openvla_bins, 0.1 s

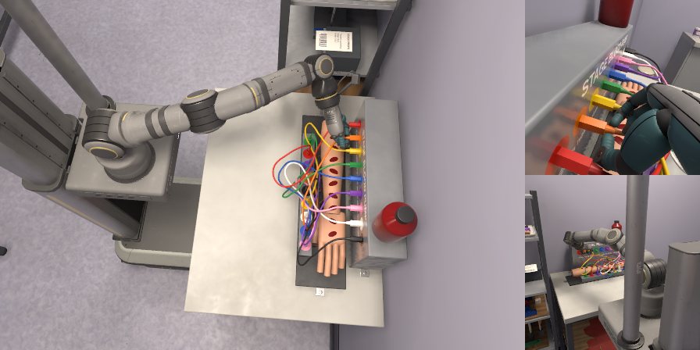R 235 -99 1027, 54 41 73, -17 91 -38, 4, tips 14 28 90, 15 52 91, 5 37 58. Base. Camera 1901, -1 -35 -94

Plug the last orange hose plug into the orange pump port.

128 128 128 128 128 128 23 128 128 128 128 127 128 128 128 128 128 128 128
